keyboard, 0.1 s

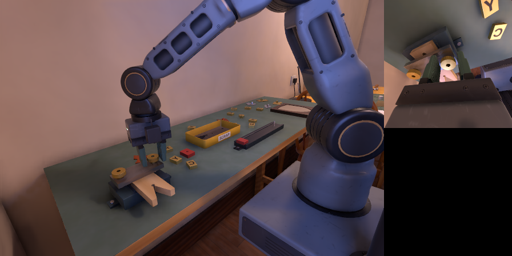R -112 242 449, 1 100 0, 89 -1 46, 38. Base. Camera 316, -2 35 94, 100 5 0

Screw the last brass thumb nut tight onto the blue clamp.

> q4 x22
